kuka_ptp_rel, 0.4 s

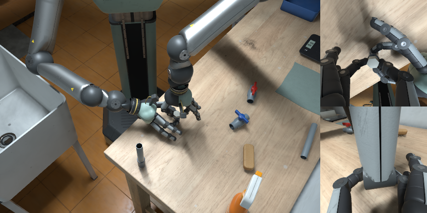R joints 37 24 -56 95 -42 -2 127, 508 139 52, 12 91 -39, 99 -11 4, 21, tips 0 -20 145, 23 78 145, 0 19 145, -23 78 145. L joints 110 27 -122 106 -64 11 -105, 508 143 78, 0 0 -100, -2 -100 0, 19, tips 0 18 144, 23 -78 145, 0 -19 146, -23 -85 142. Torso joints 778. Camera 1068 32 940, -57 5 -82, 9 100 0

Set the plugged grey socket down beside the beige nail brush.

R: PTP_REL {A1 -0.16, A2 0.09, A3 0.10, A4 0.23, A5 0.15, A6 -0.28, A7 0.19}
R: GRIP(22.0)
R: SET_thumb({thumb_x 0.0, thumb_y -28.0, thumb_z 12.6})
R: SET_middle({middle_x 0.0, middle_y 41.2, middle_z 23.2})
L: GRIP(4.2)
